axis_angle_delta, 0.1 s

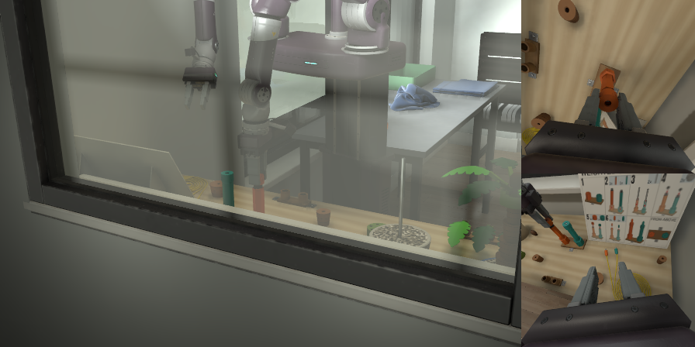R 330 -240 270, 61 42 -67, 56 -83 -1, 38. L 450 150 163, 0 0 -100, 92 40 0, 32. Base. Camera 1567 1337 766, -65 -68 -34, -72 70 -3

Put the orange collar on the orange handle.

right position: 0.0 0.0 0.0
left position: 0.1 0.0 -0.4; rotation: -0.01 0.03 -1.00 0.7; gripper: 2.2
base: 0.0 0.0 0.0
